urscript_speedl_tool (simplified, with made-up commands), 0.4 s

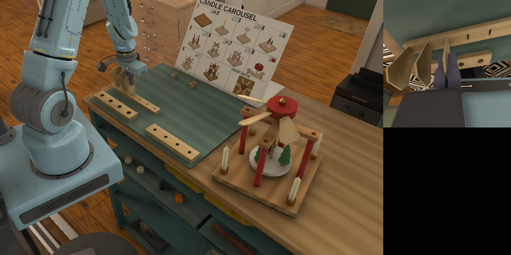R -210 625 978, 2 100 -2, 74 -2 -68, 2. Base. Camera 710, 1 65 76, 100 -1 0

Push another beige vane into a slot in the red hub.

speedl(in_tool([-0.002, 0.001, -0.043, 0.00, 0.00, 0.00]), a=5)
rq_move(255)
set_base([0.000, 0.000, 0.000])
